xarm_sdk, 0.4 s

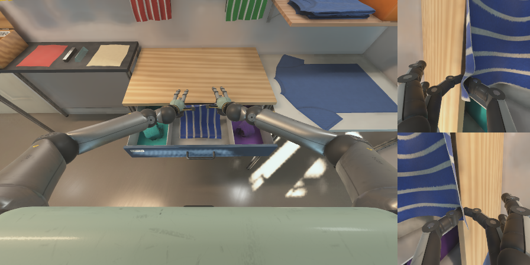R 709 -102 835, 78 21 -59, 60 1 80, 0, tips 0 -8 143, 23 78 145, 0 4 143, -23 78 145. L 705 88 821, 78 -20 -60, -61 0 -79, 0, tips 0 7 142, 23 -78 145, 0 -5 144, -23 -78 145. Base. Head 0 57. Camera 125 0 1451, 54 0 -84, 0 -100 0
right.set_servo_cartesian([708.8, -101.7, 835.4, 126.4, -6.8, 100.0])
right.set_gripper_position(0)
right.move_thumb(0.0, -7.8, 142.6)
right.move_index(23.0, 77.6, 144.9)
right.move_middle(0.0, 4.4, 143.4)
right.move_ring(-23.0, 78.0, 145.2)
left.set_servo_cartesian([704.5, 87.7, 820.5, -126.8, -7.2, -99.1])
left.set_gripper_position(0)
left.move_thumb(0.0, 6.6, 141.7)
left.move_index(23.0, -77.7, 145.2)
left.move_middle(0.0, -5.5, 144.2)
left.move_ring(-23.0, -77.7, 145.2)
base.move(0.0, 0.0, 0.0)
head.move(0.1, 57.4)

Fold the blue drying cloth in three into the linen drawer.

right.set_servo_cartesian([722.2, -101.9, 825.7, 127.5, -7.0, 99.9])
right.move_thumb(0.0, 15.6, 128.3)
right.move_index(23.0, 77.9, 145.0)
right.move_middle(0.0, -29.4, 118.6)
left.set_servo_cartesian([717.9, 88.4, 812.7, -127.8, -7.3, -99.0])
left.move_thumb(0.0, -14.9, 128.4)
left.move_index(23.0, -78.3, 145.0)
left.move_middle(0.0, 29.6, 118.3)
left.move_ring(-23.0, -78.3, 145.0)
base.move(0.1, 0.0, 0.0)
head.move(0.1, 57.3)
